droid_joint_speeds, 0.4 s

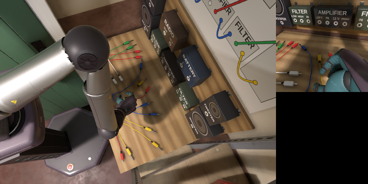R joints 1 70 -25 114 -57 -73 67, 463 5 82, 0 64 -77, 100 1 0, 11, tips 15 28 125, 15 66 125, 6 43 74, -10 40 66, -21 39 59. Torso joints 839. Base. Camera 404 -233 892, 15 27 -95, 92 -38 4

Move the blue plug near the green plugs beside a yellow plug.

[-0.09, 0.07, -0.14, -0.28, -0.58, -0.16, 0.03, 0.88, 0.000, 0.000, 0.000, 0.000, 0.000, 0.000, 0.000, 0.000, 0.000, 0.000, 0.000, 0.000, 0.000, 0.000, 0.000, -0.001, 0.000, 0.000, 0.000]
